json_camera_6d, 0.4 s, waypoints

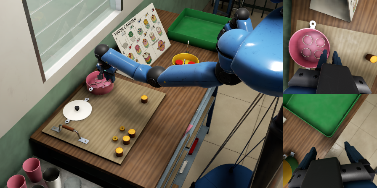R 509 -339 2019, -13 39 91, 95 -21 23, 94. L -165 -82 1817, 11 55 83, 90 31 -32, 21. Base. Camera 2122, 0 -73 -68
{"right": {"position": [0.509, -0.339, 2.019], "rotation": [-0.283, -0.896, 0.341, 0.949, -0.212, 0.231], "gripper": 0.094}, "left": {"position": [-0.165, -0.082, 1.817], "rotation": [0.432, -0.778, 0.456, 0.895, 0.309, -0.322], "gripper": 0.021}, "base": [0.000, 0.000, 0.000]}

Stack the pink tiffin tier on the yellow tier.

{"right": {"position": [0.509, -0.338, 2.020], "rotation": [-0.283, -0.896, 0.342, 0.949, -0.212, 0.231], "gripper": 0.094}, "left": {"position": [-0.164, -0.055, 1.843], "rotation": [0.429, -0.777, 0.461, 0.897, 0.304, -0.322], "gripper": 0.022}, "base": [0.000, 0.000, 0.000]}
